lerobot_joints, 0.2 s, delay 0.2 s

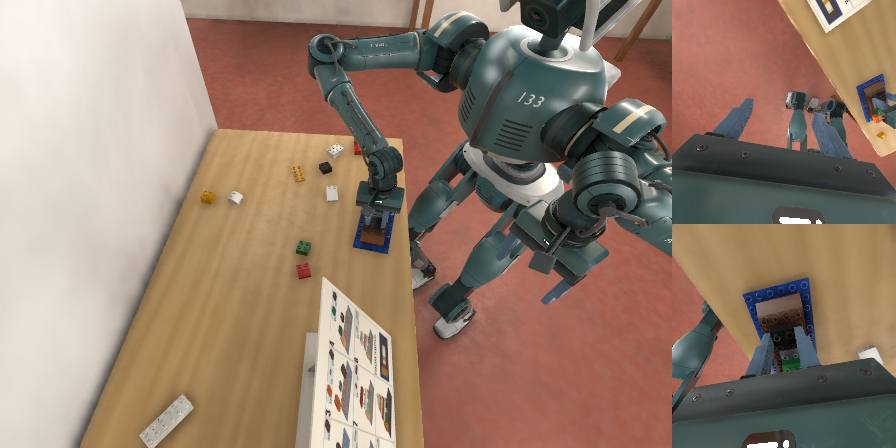R joints 93 25 -112 114 84 -70 46, 358 -63 55, 0 0 -100, 69 -72 0, 30. L joints 103 69 -74 118 108 -111 53, 357 298 304, 1 -1 -100, -1 -100 1, 82. Torso joints 326. Base. Camera 782 373 815, -34 -51 -79, -84 54 2
{"right_j1.pos": 92.6, "right_j2.pos": 25.2, "right_j3.pos": -111.9, "right_j4.pos": 114.4, "right_j5.pos": 83.5, "right_j6.pos": -70.2, "right_j7.pos": 45.9, "right_grip.pos": 28, "left_j1.pos": 102.8, "left_j2.pos": 68.6, "left_j3.pos": -74.5, "left_j4.pos": 118.2, "left_j5.pos": 108.0, "left_j6.pos": -111.1, "left_j7.pos": 53.2, "left_grip.pos": 75, "t1.pos": 326.2, "forward.pos": 0.0, "left.pos": 0.0, "turn_left.pos": 0.0}

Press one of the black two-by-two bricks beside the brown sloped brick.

{"right_j1.pos": 92.2, "right_j2.pos": 25.1, "right_j3.pos": -112.2, "right_j4.pos": 113.8, "right_j5.pos": 83.3, "right_j6.pos": -70.0, "right_j7.pos": 45.6, "right_grip.pos": 0, "left_j1.pos": 102.8, "left_j2.pos": 68.6, "left_j3.pos": -74.5, "left_j4.pos": 118.1, "left_j5.pos": 108.0, "left_j6.pos": -111.1, "left_j7.pos": 53.2, "left_grip.pos": 75, "t1.pos": 326.2, "forward.pos": 0.1, "left.pos": 0.0, "turn_left.pos": 0.0}
